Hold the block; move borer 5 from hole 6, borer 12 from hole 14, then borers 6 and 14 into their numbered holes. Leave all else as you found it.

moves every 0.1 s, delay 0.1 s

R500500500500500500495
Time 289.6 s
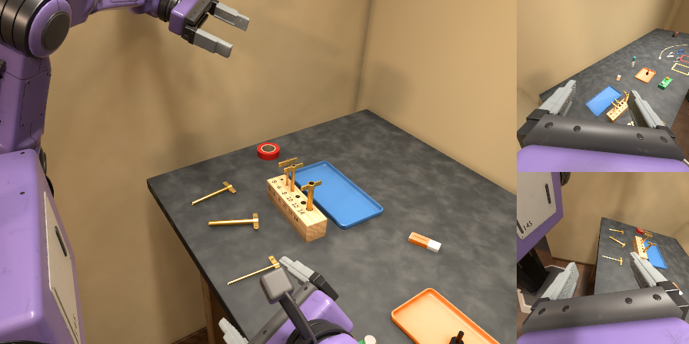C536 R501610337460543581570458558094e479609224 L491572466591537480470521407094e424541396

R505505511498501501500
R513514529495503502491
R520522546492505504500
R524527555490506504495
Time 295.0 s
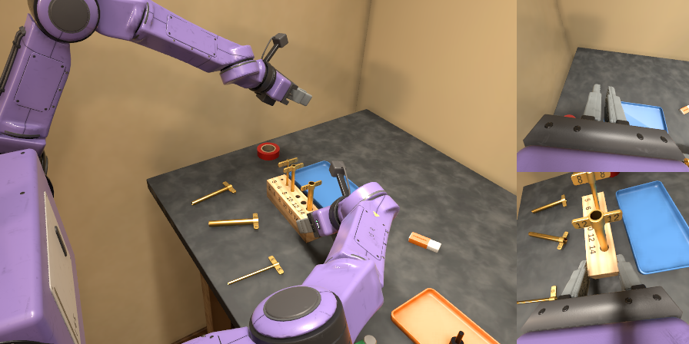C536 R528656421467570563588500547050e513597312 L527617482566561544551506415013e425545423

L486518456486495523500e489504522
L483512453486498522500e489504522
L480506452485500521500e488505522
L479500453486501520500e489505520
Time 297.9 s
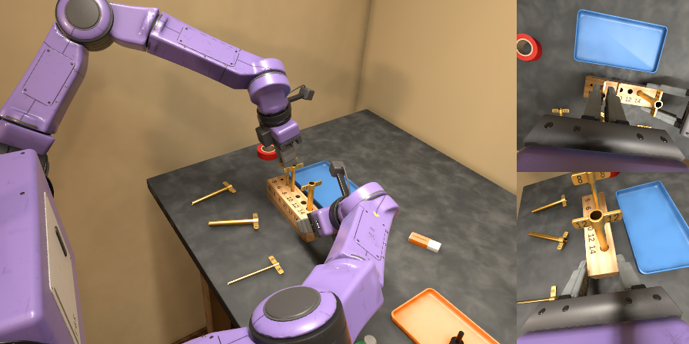C536 R528656421467570563588500547050e513597312 L517639448523597512547500412007e426556441

hold
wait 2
L500491500
L500481500
L500473500e494491494
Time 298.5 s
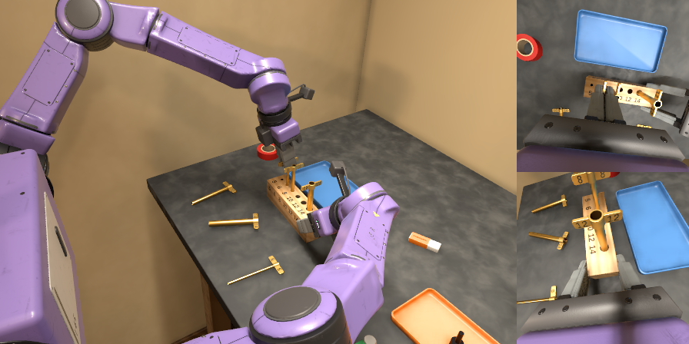C536 R528656421467570563588500547050e513597312 L517638448523597512547500412007e426556441

L499471500
L498475503
L496480508
L493490514
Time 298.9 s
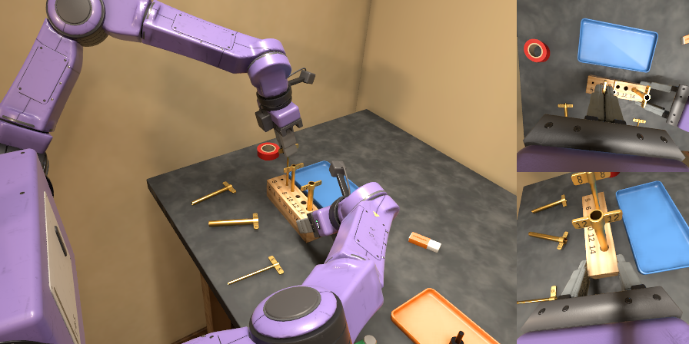C536 R528656421467570563588500547050e513597312 L517629449523597512547500412007e424554440

L491497517
L493501513
hold
hold
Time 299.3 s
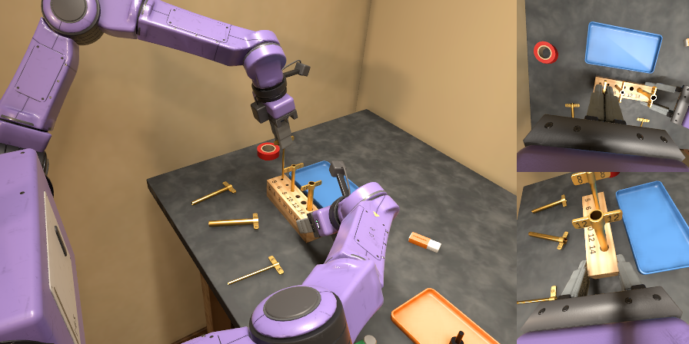C536 R528656421467570563588500547050e513597312 L514628454523597512547500412007e421554442

hold
hold
L499502500
L499504499
L499505499
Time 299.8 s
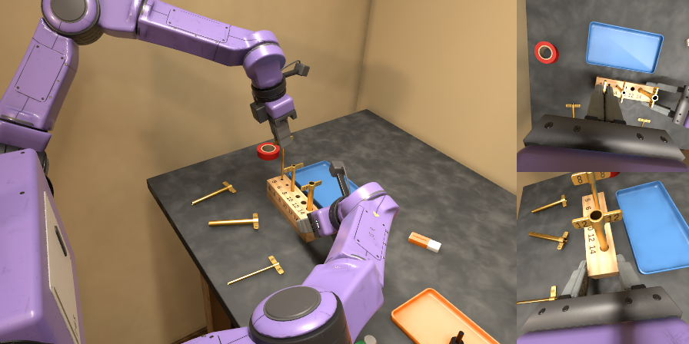C536 R528656421467570563588500547050e513597312 L514628454523597512547500412007e420554442

L499506499
hold
hold
hold
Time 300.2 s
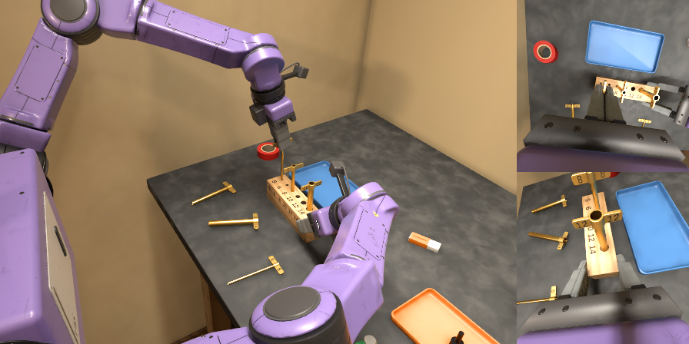C536 R528656421467570563588500547050e513597312 L514629453523596513547500412007e420554442

hold
L500501500
L500499500
hold
L500500499
L500502499
L500503499
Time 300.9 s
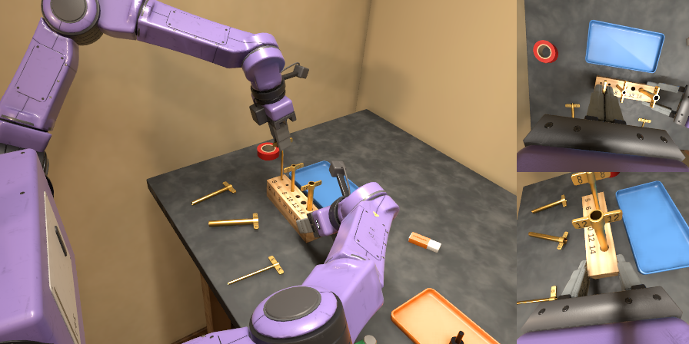C536 R528656421467570563588500547050e513597312 L514629453523597512547500412007e420554442

hold
L500503500
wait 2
L500500500
L500498500
L500499501
L501500501
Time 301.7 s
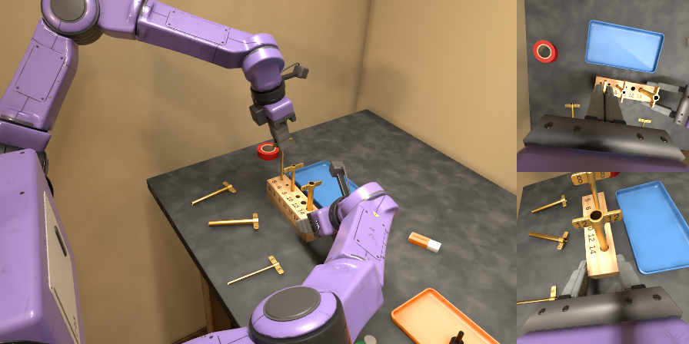C536 R528656421467570563588500547050e513597312 L514629453523597512547500412007e420554442

L501502501
L501503500
L500503500
hold
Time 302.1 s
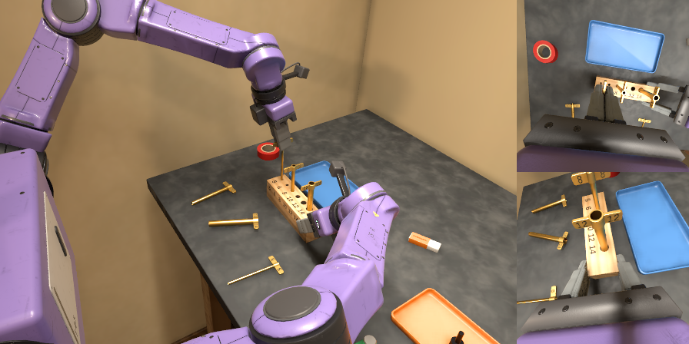C536 R528656421467570563588500547050e513597312 L514629453522597512547500412007e421554442

hold
L500500500
L500498500
L501499501
hold
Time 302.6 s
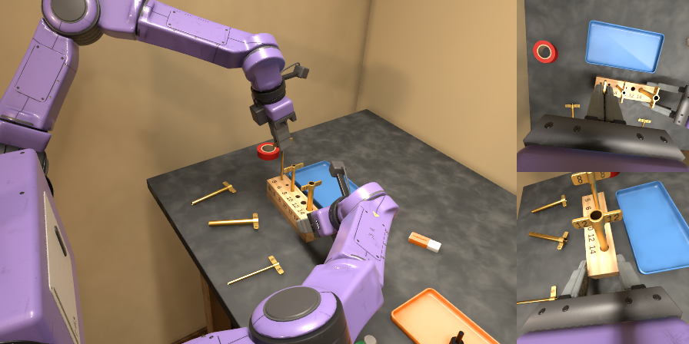C536 R528656421467570563588500547050e513597312 L514629453523597512547500412007e421554442

L501502500
L501503500
hold
hold
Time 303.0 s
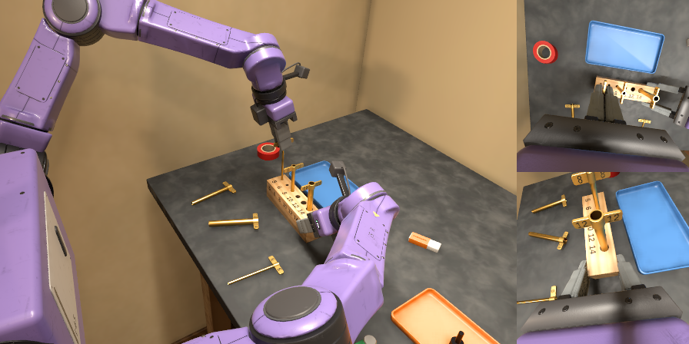C536 R528656421467570563588500547050e513597312 L514629454522597512547500412007e421554442

hold
hold
L500503501498500500500
L500507501
L500512502498500500500
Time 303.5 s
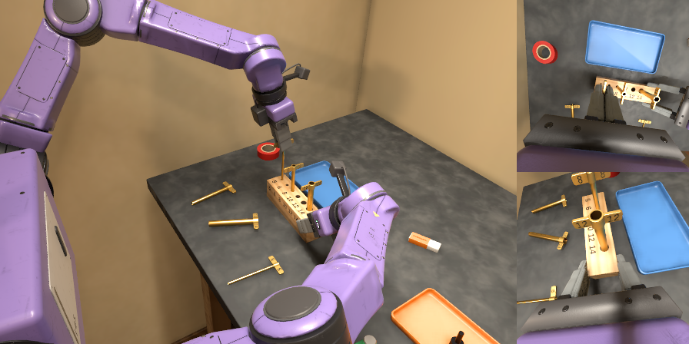C536 R528656421467570563588500547050e513597312 L514630454522597512547500412007e421555443

L500516501
L499518500499500500500
L499518500e504503501
L500516500
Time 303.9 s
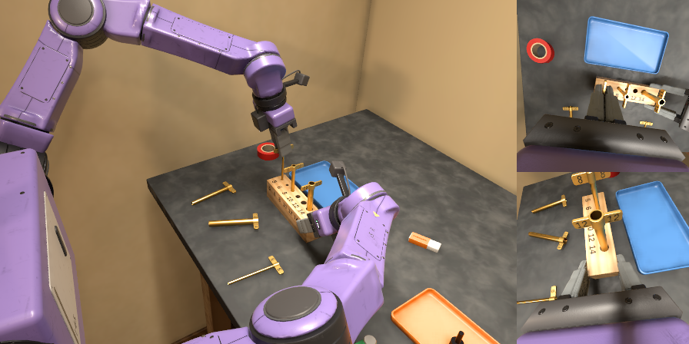C536 R528656421467570563588500547050e513597312 L514635454522597510547498412007e422556444

L500513500
hold
hold
hold
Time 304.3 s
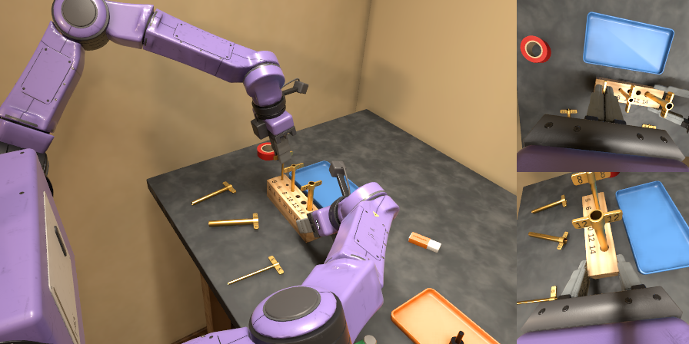C536 R528656421467570563589500547050e513597312 L514638454523597510547498412007e423557444

L500501500
hold
hold
L500501500500500500511
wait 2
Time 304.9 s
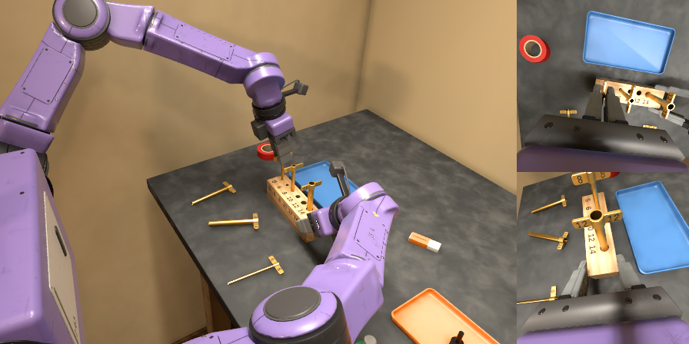C536 R528656421467570563588500547050e513597312 L514639454522597510547498412018e423557444

hold
hold
hold
L497486497
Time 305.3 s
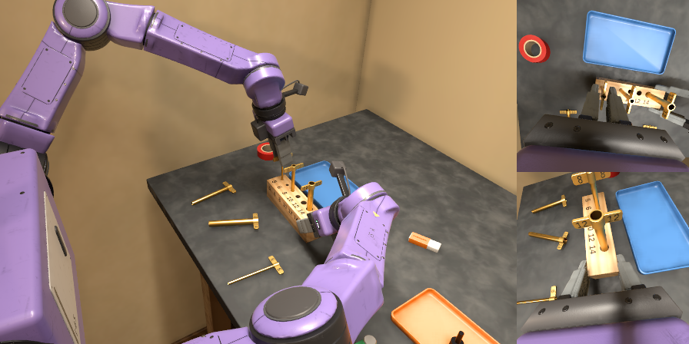C536 R528656421467570563588500547050e513597312 L514639454523597510547498412018e423557444

L495472493500500499504
L498463478503500495500
L504464462506500491500
L510475447508500487500
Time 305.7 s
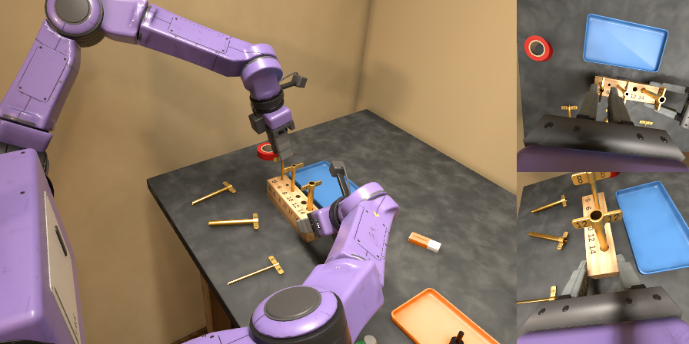C536 R529656421467570563588500547050e513597312 L513631450525596511547498412022e419552441

L513489440509500485500e497476462
L513509440509500484500
L513524446508500486500
L514533461506500489500
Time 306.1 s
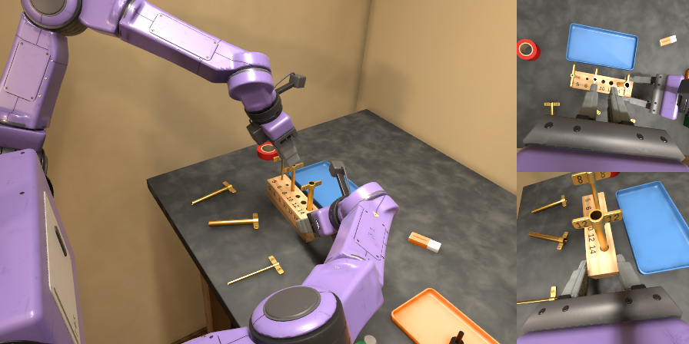C536 R528656421467570563588500547050e513597312 L518628432541589522547500412022e420545428

L515535477503500493500
L516533492
L516531502
L515529507
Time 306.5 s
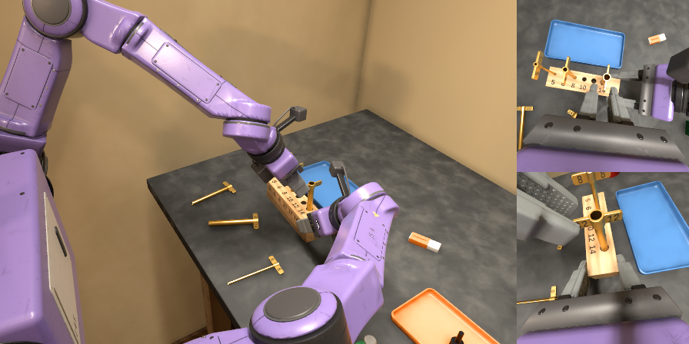C536 R528656421467570563588500547050e513597312 L522638424547585525547500412022e426546421

L514526507
L510518505
L506510503
Le503501495
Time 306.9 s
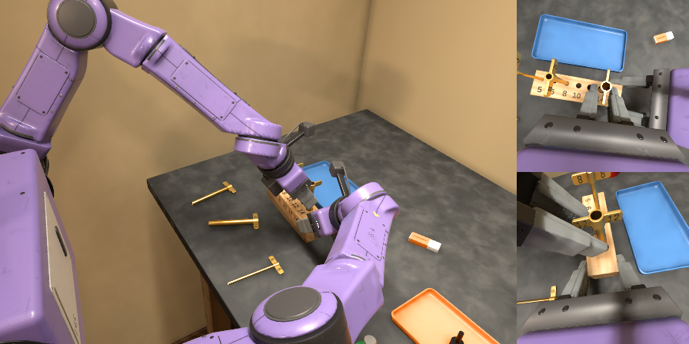C536 R528656421467570563588500547050e513597312 L527647427547585525547500412022e434550421

L500501500500500499478
L500500500
L500499500500500500500
hold
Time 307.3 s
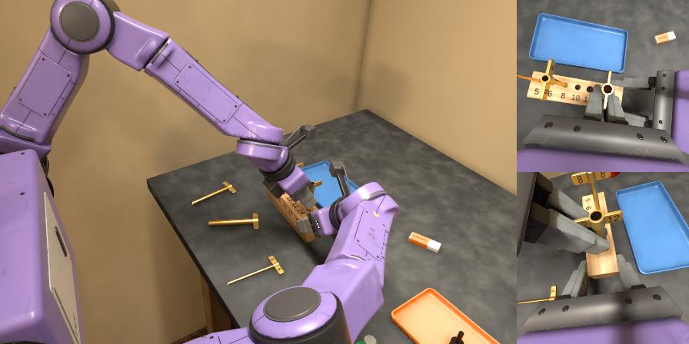C536 R529656421467570563588500547050e513597312 L527647427548584525547500412011e434550420

hold
L500500500
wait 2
L500490500
L500481500
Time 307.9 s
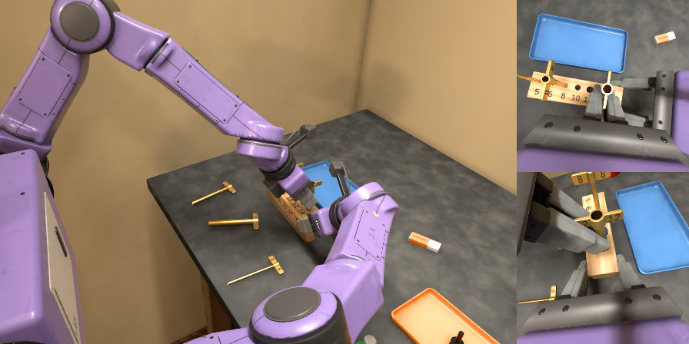C536 R529656421467570563588500547050e513597312 L527647427548584525547500412011e434550420

L500473500
L499471500
L498475504
L496481508
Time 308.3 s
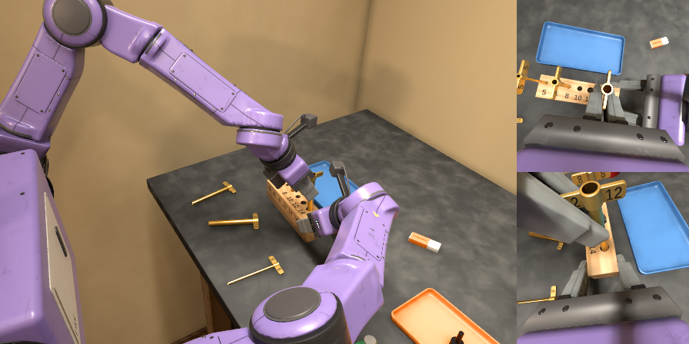C536 R529656421467570563588500547050e513597312 L527639427548584525547500412011e430548423

L493491514
L491498517
L492501513
L496501507
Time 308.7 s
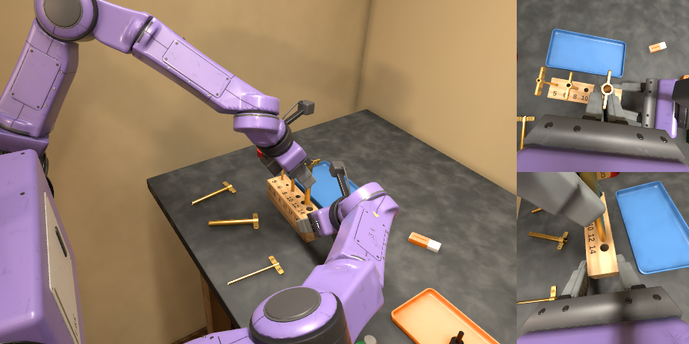C536 R529656421467570563588500547050e513597312 L525636431548584525547500412011e426548426

hold
hold
hold
L499502500
L499505500
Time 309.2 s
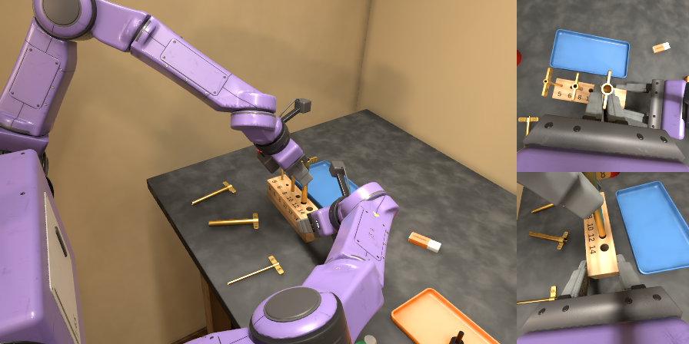C536 R528656421467570563588500547050e513597312 L524636432548584525547500412011e426548426

L500506500
L500506500
L500504500
hold
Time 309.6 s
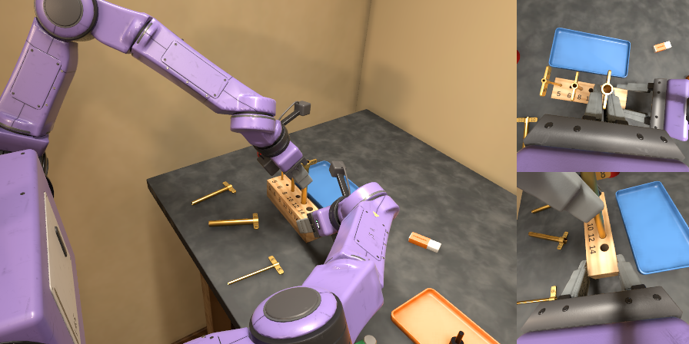C536 R528656421467570563588500547050e513597312 L524638432547584525547500412011e427548426

hold
hold
L500507500
L500514500
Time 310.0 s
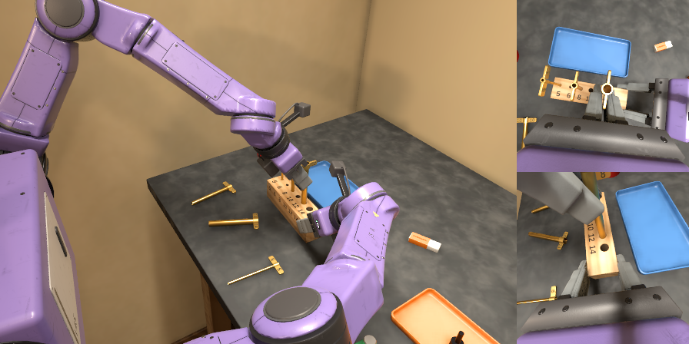C536 R528656421467570563588500547050e513597312 L524638432548584525547500412011e427548426

L500520500
L500522500e512503491
L500519500e511503491
L499515500e508502493
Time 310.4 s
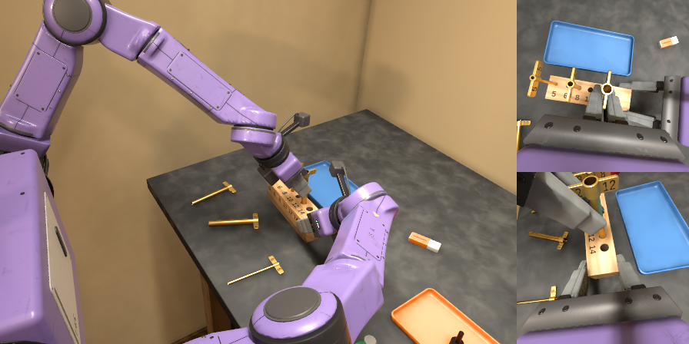C536 R529656421467570563588500547050e513597312 L524645432547584525547500412011e431549424

hold
hold
L500502500
hold
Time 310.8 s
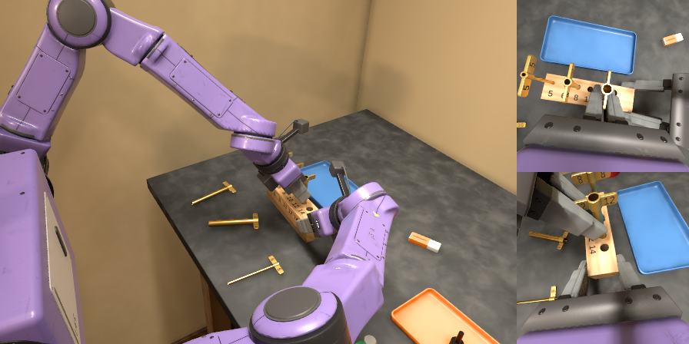C536 R528656421467570563588500547050e513597312 L524647432548584525547500412011e432550423

L500501500
hold
L500501500500500500511
hold
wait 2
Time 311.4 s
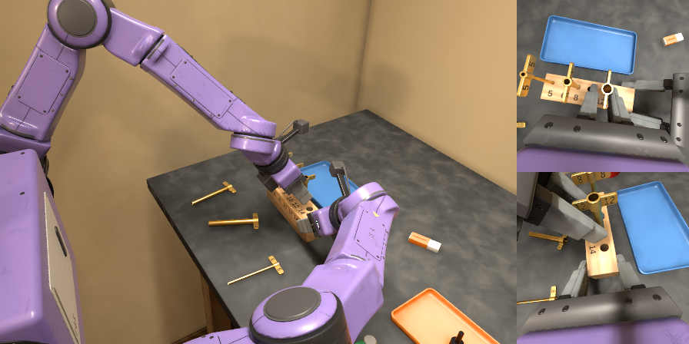C536 R528656421467570563588500547050e513597312 L524648432548584525547500412022e432550423

hold
hold
L493488496
L486476493
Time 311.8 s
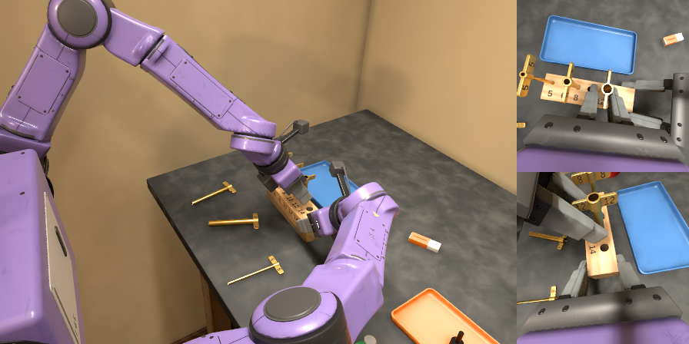C536 R529656421467570563588500547050e513597312 L524647432548584525547500412022e431549423

L480466489500501500500
L479465487500503500500
L482476485501510501500
L487490484501517502500
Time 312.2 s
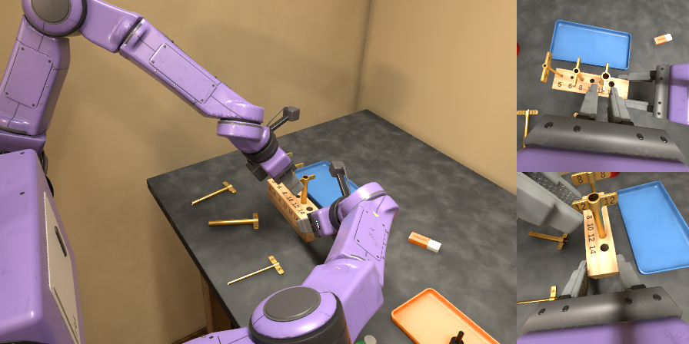C536 R528656421467570563588500547050e513597312 L518637428549584524544500410022e421544424

L492502483501522502500
L494508484501524502503
L495511483500525502500
L495511484500525502500e497512527
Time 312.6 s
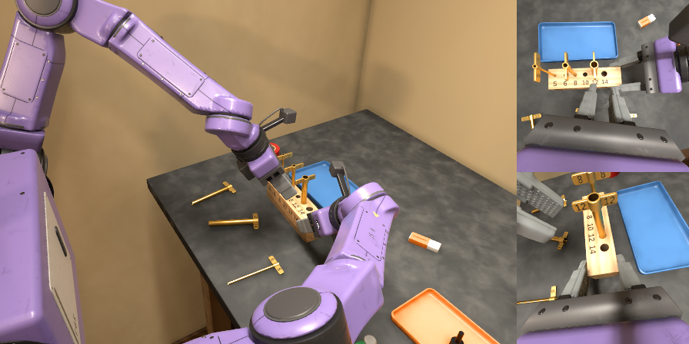C536 R528656421467570563588500547050e513597312 L515638423551585512520502402025e418546432

L495512483500525502500e498514527
L495512483501525502500
L494512484501525502500
L494512484501526502503
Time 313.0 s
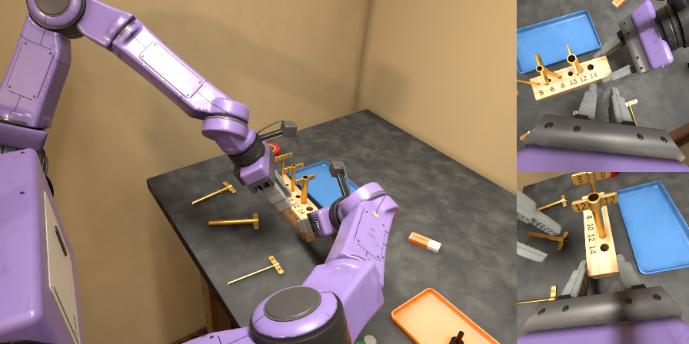C536 R528656421467570563588500547050e513597312 L514642417551586498491503400025e418551440

L494512484501526502500
L494512484500525502500
L494512484500525502500
L493512484500525501500
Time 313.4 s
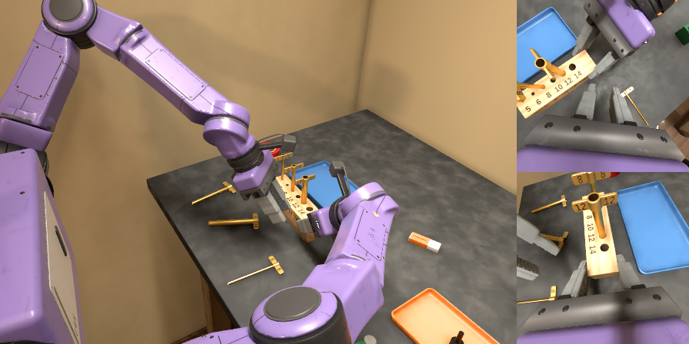C536 R529656421467570563588500547050e513597312 L512646412546588485463503407028e418559449

L493512484501525501500
L493512484501525501500
L492512484501525502500
L492512485501526502500
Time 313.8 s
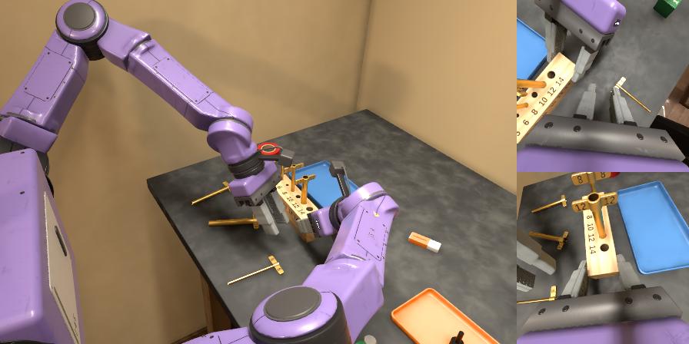C536 R529656421467570563588500547050e513597312 L510649407540588475442504419028e419564454

L492511485500526502500
L492511485500526502500
L492512485500525502500
L493511486501524502500
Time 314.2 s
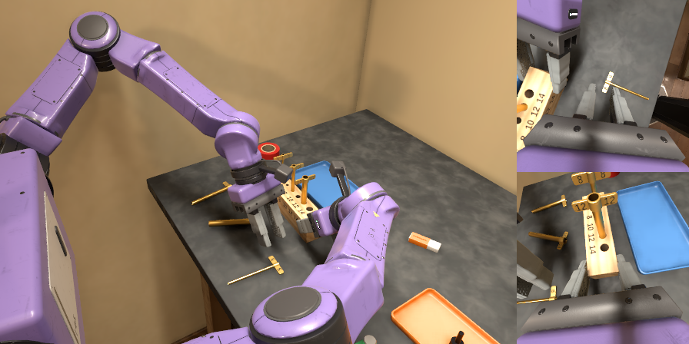C536 R528656421467570563588500547050e513597312 L507654402528589465419502442028e423573458

L495508490501517501500
L497504494
Le502500498
hold
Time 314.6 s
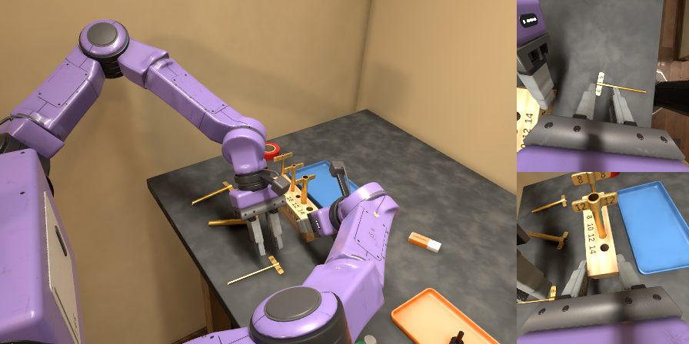C536 R529656421467570563588500547050e513597312 L506656399521590462411502455028e426575458

hold
hold
hold
L504509500500501500500
L507518500
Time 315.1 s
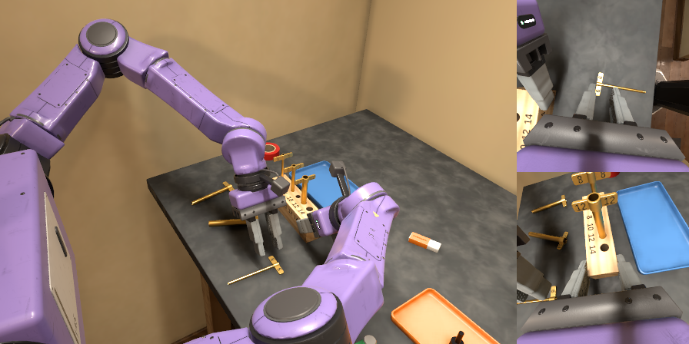C536 R528656421467570563588500547050e513597312 L506656399521590462411502455028e426575457

L508523500
L506521500
L503514500
hold
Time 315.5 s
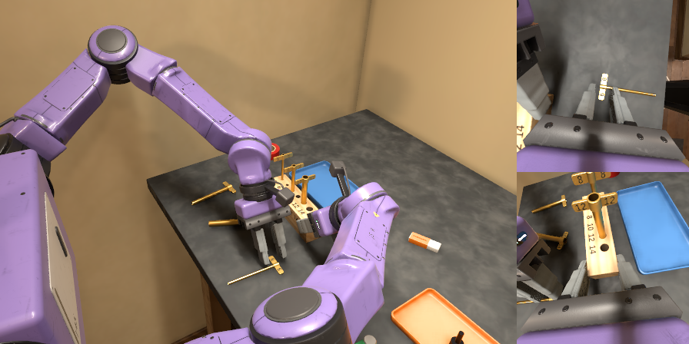C536 R529656421467570563588500547050e513597312 L508663399521590462410502455028e430578457

hold
L500501500500500500472
hold
hold
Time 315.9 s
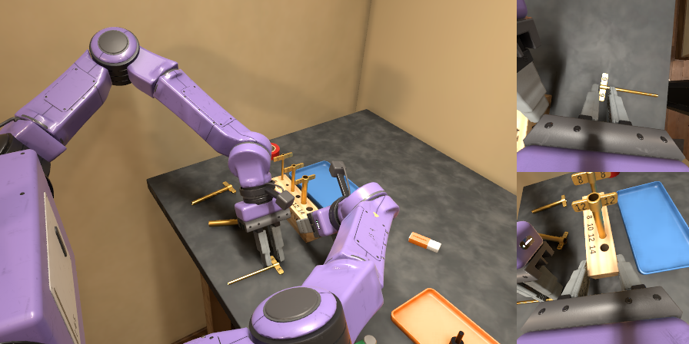C536 R528656421467570563588500547050e513597312 L508663399521590462410502455010e430579457

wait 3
L498487502503498497500
L495474506506497494500
L496469512511494490500e477464492
L497473518514493487500e477460487
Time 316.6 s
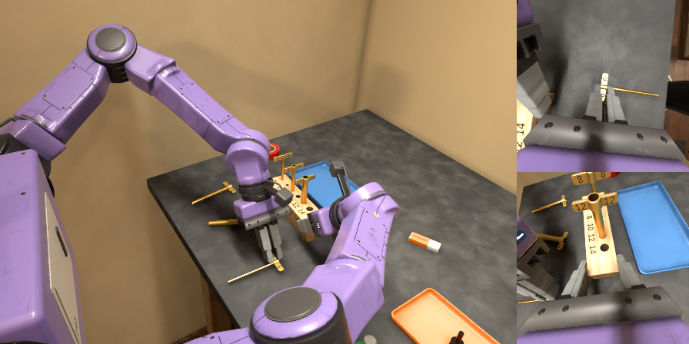C536 R529656421466570563588500547050e513597312 L507659400525590466412507454010e426573456

L500479522517492486500e480458481
L502482524518491485500
L502483525518491484500
L502482525518491484500
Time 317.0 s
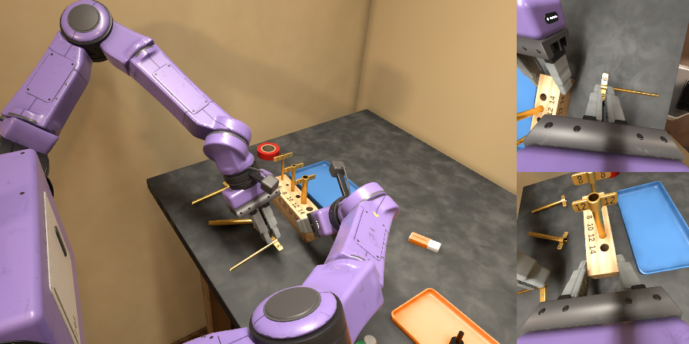C536 R528656421467570563588500547050e513597312 L507652407542590485419530449010e420560449

L501482525518491484500
L501482526518491484500
L501482526518490484500
L501482525518490484500
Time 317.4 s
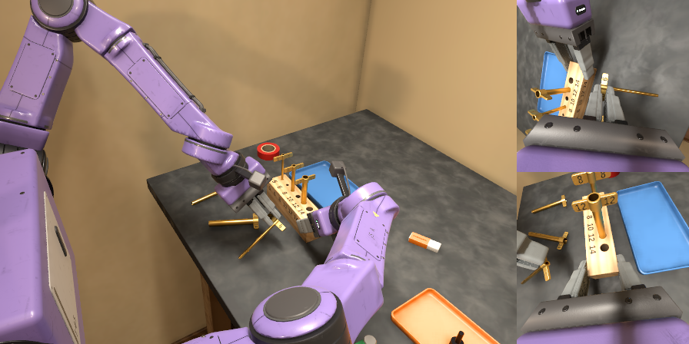C536 R528656421467570563588500547050e513597312 L508646416558581508432553450010e416549438

L501481525518490484500
L501480525518491483500
L501479524518491483500
L501480523518491483500
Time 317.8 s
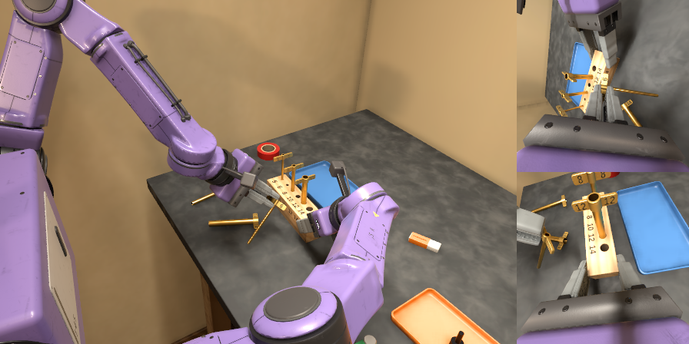C536 R528656421467570563588500547050e513597312 L508640424569566530448574457010e415545432

L501479523518491483500
L500479523518491483500
L499479524519491483500
L498479523519491484500
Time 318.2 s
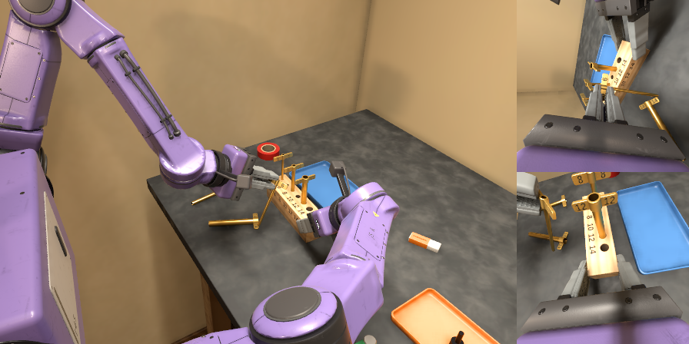C536 R528656421467570563588500547050e513597312 L508634432575545548467589469010e419543425

L498479523518491484500
L499479523518491484500
L503481525518491484500
L508484527517491484500
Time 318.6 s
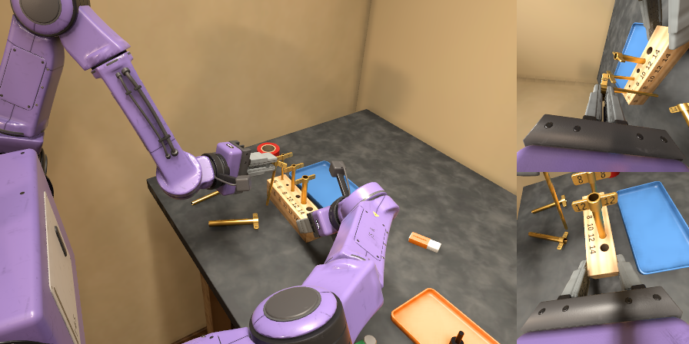C536 R528656421467570563588500547050e513597312 L507627440575520563486598486010e426544414

L516492525513493488500
L522500520508496492500
L518503513
L511503507
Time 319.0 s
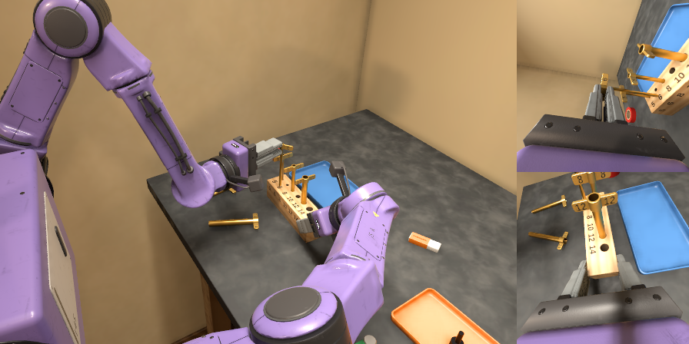C536 R528656421467570563588500547050e513597312 L512624448572501570499600500010e436549409

hold
hold
hold
L500503500
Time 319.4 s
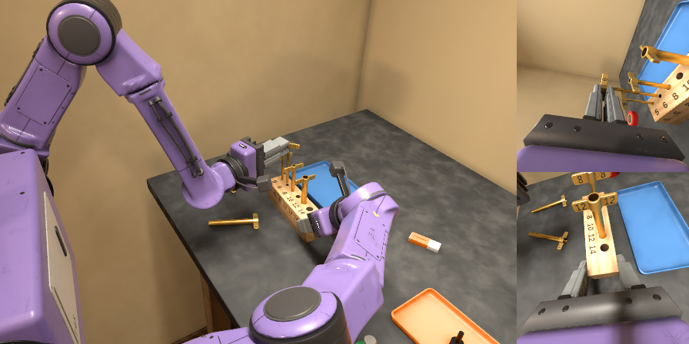C536 R529656421467570563588500547050e513597312 L514625449572500570500600500010e437550410

L500505500
L500507500
L500507500
hold
